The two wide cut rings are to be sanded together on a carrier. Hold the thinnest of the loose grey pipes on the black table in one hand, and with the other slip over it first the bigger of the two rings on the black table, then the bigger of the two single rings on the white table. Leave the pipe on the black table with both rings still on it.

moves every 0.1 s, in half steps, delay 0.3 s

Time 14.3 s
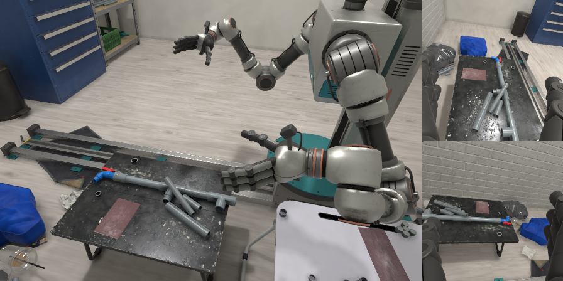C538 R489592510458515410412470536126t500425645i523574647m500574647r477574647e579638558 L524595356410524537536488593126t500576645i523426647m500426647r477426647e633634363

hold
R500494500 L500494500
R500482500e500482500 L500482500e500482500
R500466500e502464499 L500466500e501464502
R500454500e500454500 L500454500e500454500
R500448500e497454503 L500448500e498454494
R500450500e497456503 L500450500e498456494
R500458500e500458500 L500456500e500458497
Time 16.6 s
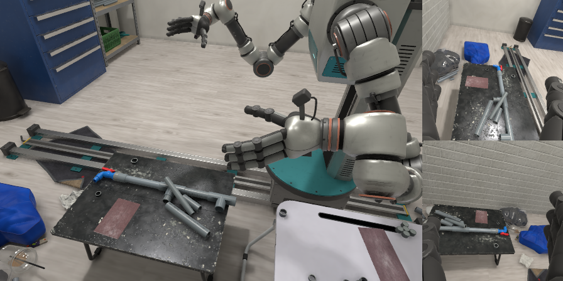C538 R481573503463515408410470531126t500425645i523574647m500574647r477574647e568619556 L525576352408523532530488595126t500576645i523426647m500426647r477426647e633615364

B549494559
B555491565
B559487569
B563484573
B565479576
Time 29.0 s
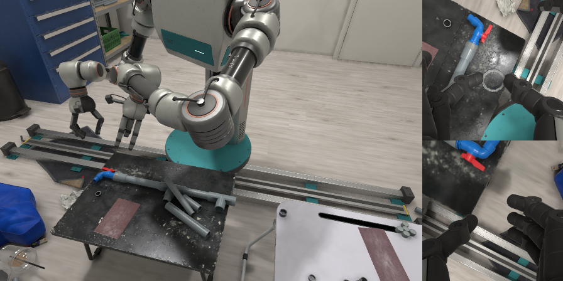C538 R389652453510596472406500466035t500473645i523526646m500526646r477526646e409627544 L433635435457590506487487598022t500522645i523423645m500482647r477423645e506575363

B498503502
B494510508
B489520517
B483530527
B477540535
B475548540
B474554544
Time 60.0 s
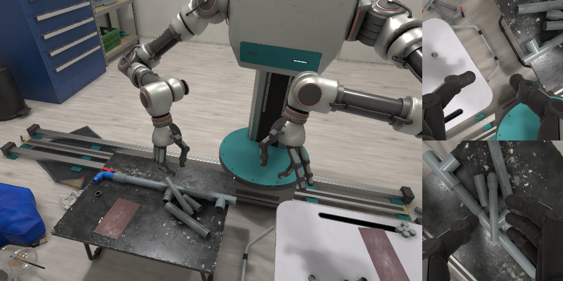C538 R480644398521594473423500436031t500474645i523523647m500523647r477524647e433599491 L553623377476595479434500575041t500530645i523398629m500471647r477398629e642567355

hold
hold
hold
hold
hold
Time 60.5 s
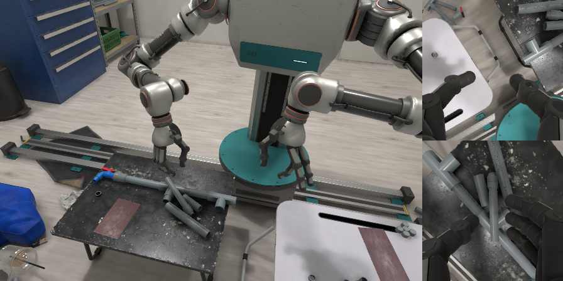C538 R480644398521594473423500436031t500474645i523523647m500523647r477524647e433599491 L553623377476595479434500575041t500530645i523398629m500471647r477398629e642567355

done
